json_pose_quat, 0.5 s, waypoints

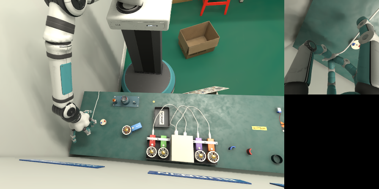R 693 -175 878, 15 -3 -99, 17 99 -1, 8, tips 0 -14 132, 89 -29 145, 8 10 132, -6 8 133, -89 -29 145. Base. Camera 775 255 1681, -36 -18 -92, -16 98 -13
{"arm": {"position": [0.693, -0.175, 0.878], "rotation": [0.074, 0.084, 0.994, -0.010], "gripper": 0.008, "thumb": [0.000, -0.014, 0.132], "index": [0.089, -0.029, 0.145], "middle": [0.008, 0.010, 0.132], "ring": [-0.006, 0.008, 0.133], "little": [-0.089, -0.029, 0.145]}, "base": [0.000, 0.000, 0.000]}

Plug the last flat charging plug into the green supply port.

{"arm": {"position": [0.734, -0.171, 0.818], "rotation": [0.002, 0.085, 0.996, -0.001], "gripper": 0.000, "thumb": [0.000, -0.012, 0.131], "index": [0.092, -0.030, 0.143], "middle": [0.006, 0.008, 0.130], "ring": [-0.004, 0.005, 0.130], "little": [-0.092, -0.030, 0.143]}}
